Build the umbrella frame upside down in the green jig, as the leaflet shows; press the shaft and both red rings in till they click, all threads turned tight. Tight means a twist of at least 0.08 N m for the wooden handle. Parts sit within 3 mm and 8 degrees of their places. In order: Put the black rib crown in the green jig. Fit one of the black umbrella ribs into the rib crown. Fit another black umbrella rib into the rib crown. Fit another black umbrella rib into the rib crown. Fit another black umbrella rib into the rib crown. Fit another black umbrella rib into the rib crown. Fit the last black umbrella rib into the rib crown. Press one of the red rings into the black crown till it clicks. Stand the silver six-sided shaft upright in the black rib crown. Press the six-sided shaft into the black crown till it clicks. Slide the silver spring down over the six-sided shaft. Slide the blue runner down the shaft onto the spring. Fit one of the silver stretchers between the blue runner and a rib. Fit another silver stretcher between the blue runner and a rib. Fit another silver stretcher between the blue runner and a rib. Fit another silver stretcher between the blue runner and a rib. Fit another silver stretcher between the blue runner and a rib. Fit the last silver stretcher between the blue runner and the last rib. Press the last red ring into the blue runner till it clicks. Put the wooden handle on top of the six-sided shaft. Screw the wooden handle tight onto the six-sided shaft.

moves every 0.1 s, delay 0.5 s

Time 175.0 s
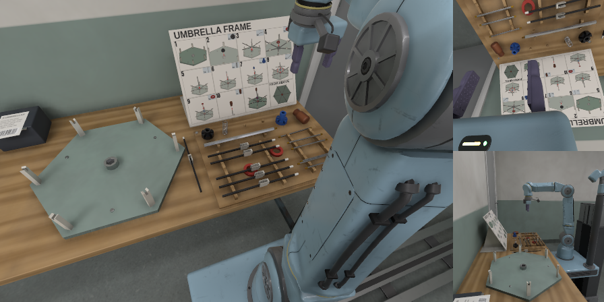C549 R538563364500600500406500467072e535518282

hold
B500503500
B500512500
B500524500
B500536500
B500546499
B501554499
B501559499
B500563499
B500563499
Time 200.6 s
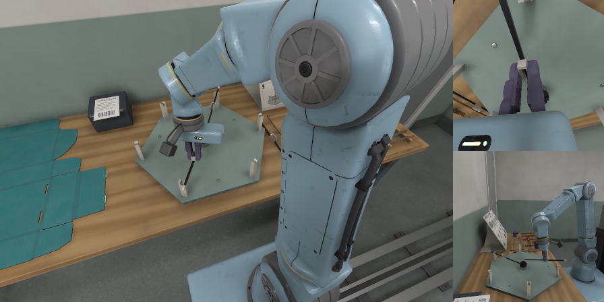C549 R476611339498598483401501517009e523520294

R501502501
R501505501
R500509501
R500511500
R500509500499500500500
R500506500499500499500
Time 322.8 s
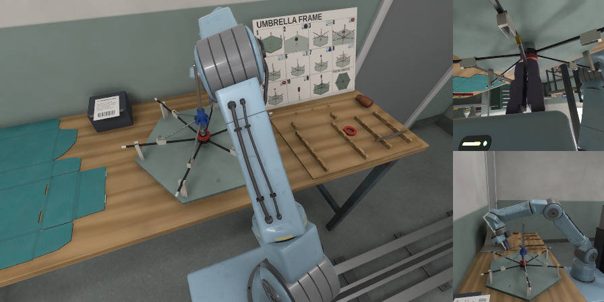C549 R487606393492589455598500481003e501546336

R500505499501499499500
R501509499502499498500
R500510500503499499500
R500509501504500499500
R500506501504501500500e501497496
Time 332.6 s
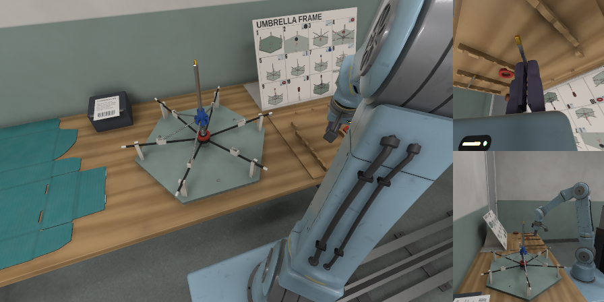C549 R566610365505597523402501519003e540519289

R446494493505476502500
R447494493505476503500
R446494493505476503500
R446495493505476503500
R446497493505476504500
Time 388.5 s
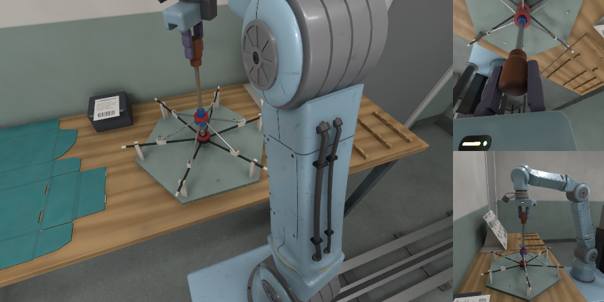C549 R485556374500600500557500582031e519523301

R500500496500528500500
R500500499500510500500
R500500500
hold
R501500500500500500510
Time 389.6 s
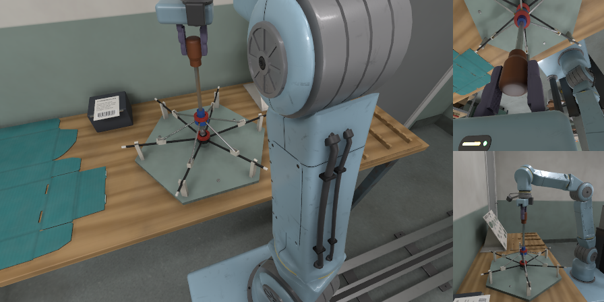C549 R486556370500600500600500497033e520521297

R494500507500450500500
R493501507500449500500
R492500505500449500500
R491500503500449500500
R491500501500450500500
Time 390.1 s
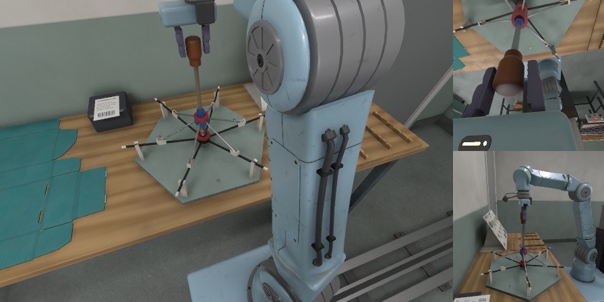C549 R487556373500600500586500551042e519522300

R491500500500450500500
R491500498500449500500
R492500497500449499500
R493500494500450500500
R494500493500452500487
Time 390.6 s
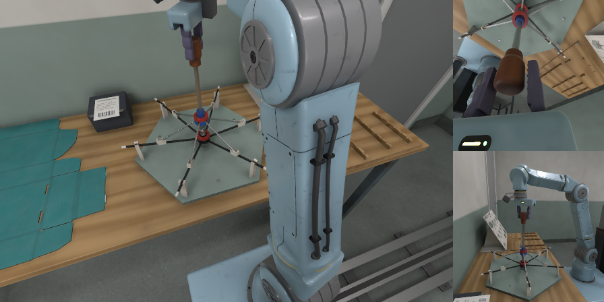C549 R483556375500600500510500600042e518523304

R498500494500469500500
R502500497500490500500
R504500501500517500500
R505500504500539500500
R505500504500548499500
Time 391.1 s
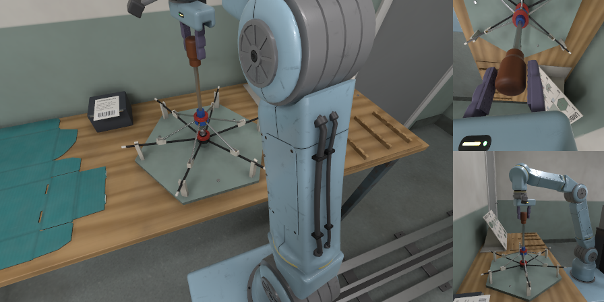C549 R479557373500600500425500566042e519523304

R506500504499550500495
R507500503500551500500
R507500501500551500500
R507500499500551500500
R507500498500550500500
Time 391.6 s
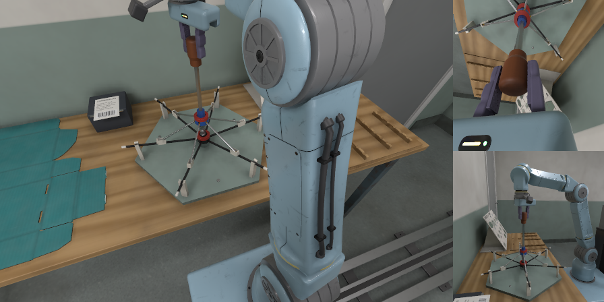C549 R480556373500600500439500579032e519523303

R507500497500550500500
R506500496500551500500
R505500495500551500500
R505500494500551500500
R503500494500550500500
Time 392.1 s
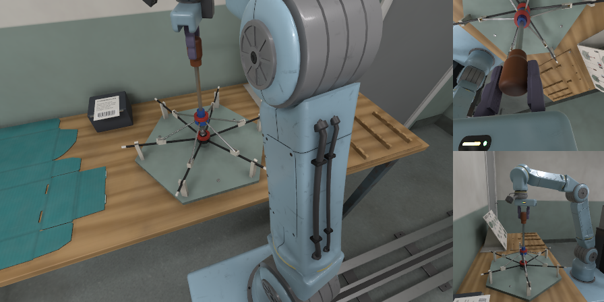C549 R483557374500600500528500596031e518523302

R501500493500548500500
R500500495500533500500
R500500498500514500500
R500500500500504500500
hold
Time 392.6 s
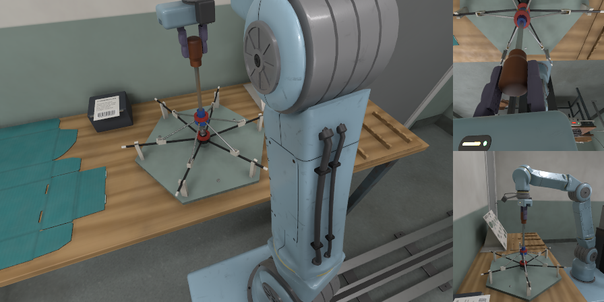C549 R486557372500600500594500534032e519522298

hold
R500500501500495499500
R500500502500488499500
R500500502500489500500
R500500501500495500511
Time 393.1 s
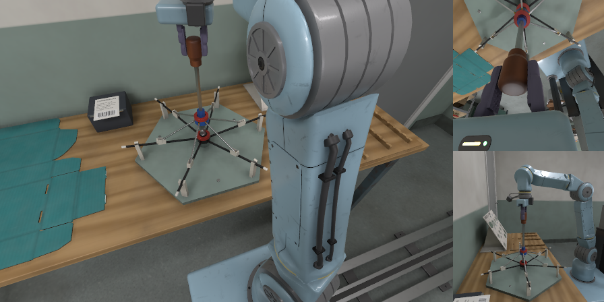C549 R486557370500600500600500497031e519521297

R501500500
R503499500
R504490500
R502479500
R500468500
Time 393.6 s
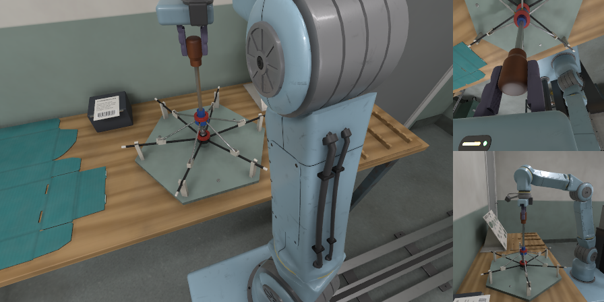C549 R486557371500600500600500509032e519522298

R500461500
R500465500
R500475500
R500487501
hold
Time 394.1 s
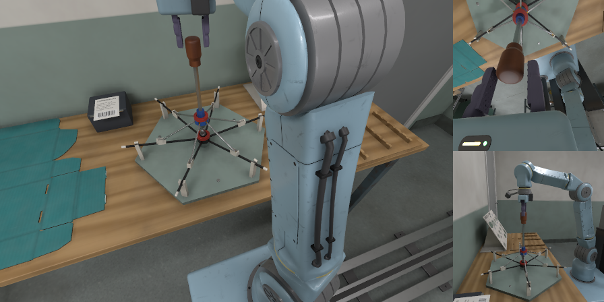C549 R487548371500600500600500509043e518522299

R500500500
hold
hold
hold
hold
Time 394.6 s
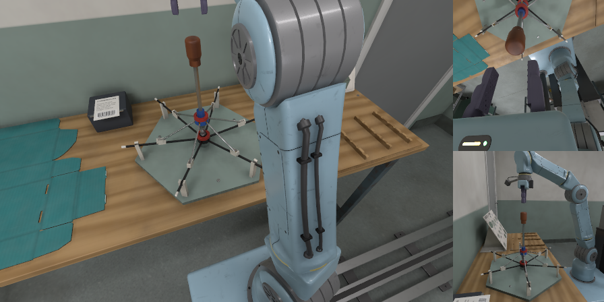C549 R487537371500600500600500509043e516524304

hold
hold
hold
hold
hold
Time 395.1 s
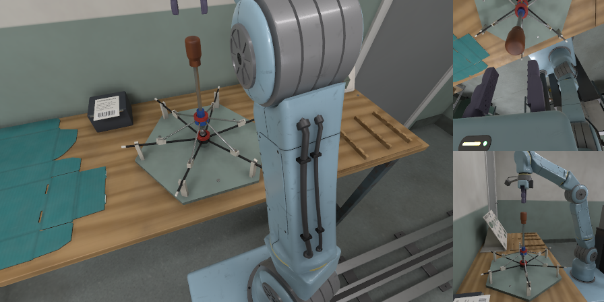C549 R487537371500600500600500509043e516524304

hold
hold
hold
hold
hold
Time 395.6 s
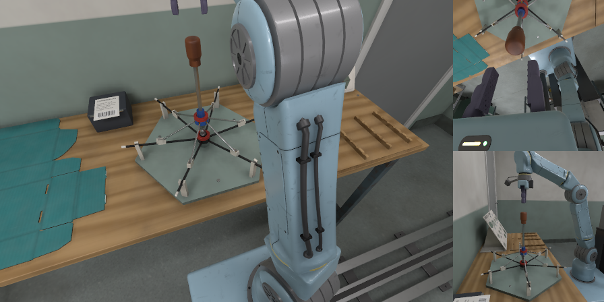C549 R487537371500600500600500509043e516524304

done
